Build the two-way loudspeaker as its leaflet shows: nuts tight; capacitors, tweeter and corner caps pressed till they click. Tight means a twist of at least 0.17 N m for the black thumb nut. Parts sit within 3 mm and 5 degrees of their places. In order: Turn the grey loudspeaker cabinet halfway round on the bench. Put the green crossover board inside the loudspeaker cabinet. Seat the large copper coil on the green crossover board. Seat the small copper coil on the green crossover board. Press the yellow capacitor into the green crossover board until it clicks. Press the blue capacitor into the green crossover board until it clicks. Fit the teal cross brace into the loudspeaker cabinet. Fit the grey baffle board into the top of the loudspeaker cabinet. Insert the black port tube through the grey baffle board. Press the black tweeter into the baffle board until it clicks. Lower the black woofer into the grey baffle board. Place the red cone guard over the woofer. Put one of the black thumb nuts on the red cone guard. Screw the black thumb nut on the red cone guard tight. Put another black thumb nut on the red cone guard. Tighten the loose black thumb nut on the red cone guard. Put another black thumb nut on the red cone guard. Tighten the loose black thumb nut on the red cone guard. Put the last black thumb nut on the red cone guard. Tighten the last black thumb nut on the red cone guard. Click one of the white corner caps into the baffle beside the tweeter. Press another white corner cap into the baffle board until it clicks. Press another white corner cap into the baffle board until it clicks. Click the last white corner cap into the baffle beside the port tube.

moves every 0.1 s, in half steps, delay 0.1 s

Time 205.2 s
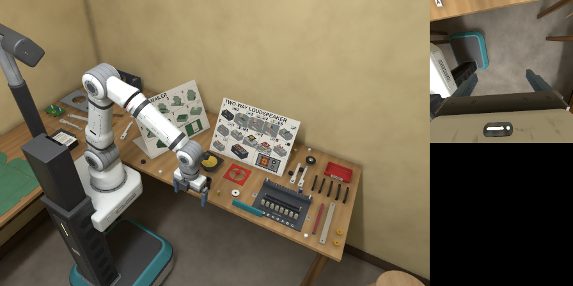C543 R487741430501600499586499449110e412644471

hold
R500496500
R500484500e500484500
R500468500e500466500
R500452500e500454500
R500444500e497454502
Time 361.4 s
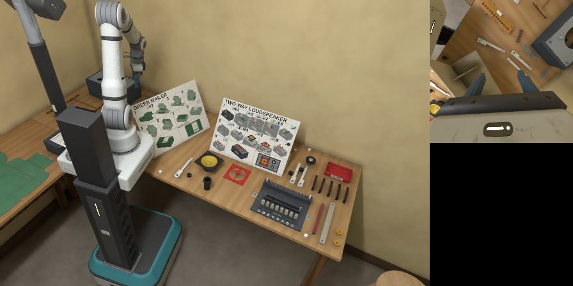C543 R405735611483598496472499596072e406617542

R577474419498536504500
R577480419498536504500
R576488417498538504500
R577498416500538503500
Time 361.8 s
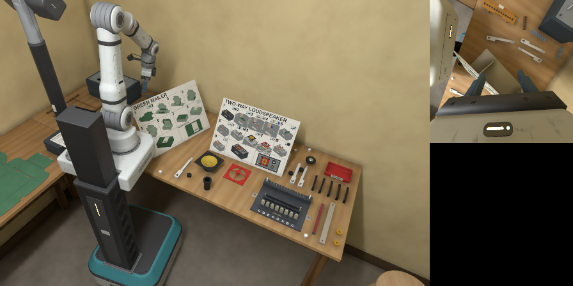C543 R421731593479598501499499600072e407614527

R577506416498538501500
R576514414498540501500
R576520417498540501500
R576524417500540500500
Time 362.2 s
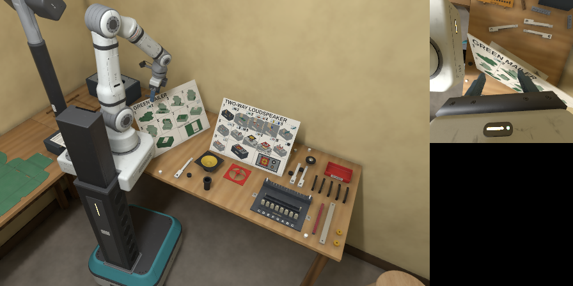C543 R436733576478597507527499596072e406614519

R575530416499538498500
R575534416499538498500
R573538417499538498500
R574540418499540498500
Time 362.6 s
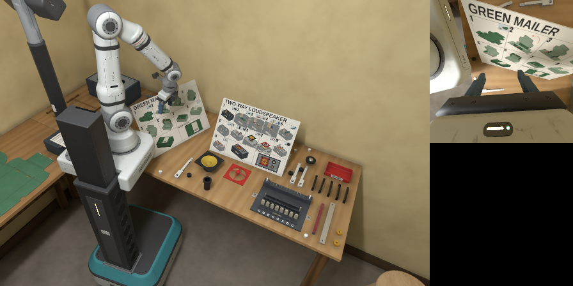C543 R451740559480597513553499585072e410614519

R573544417496540498500
R573546417496538498500
R573548417496538498500
R573550417498538497500
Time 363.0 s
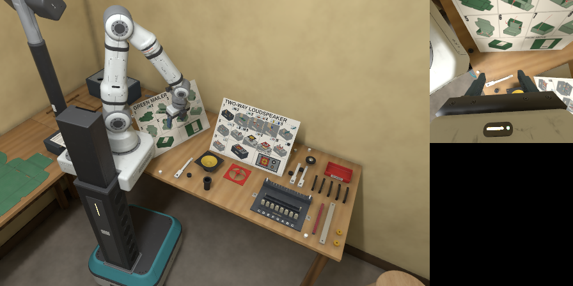C543 R465749542485597517574500567072e423616520

R573550417498538497500
R573552417496538498500
R573552417497538500500
R571552418497538500500
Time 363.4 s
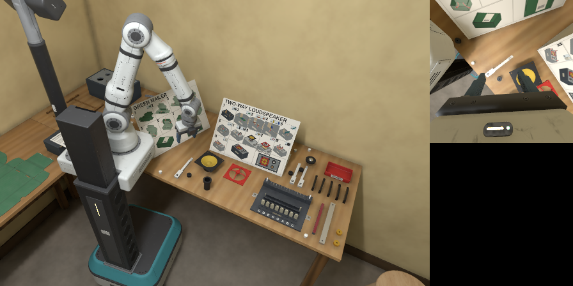C543 R479760525490598520590500544072e441621514

R572552415496538498500
R570552416496538498500
R572552415497538500500
R568548420497536500500
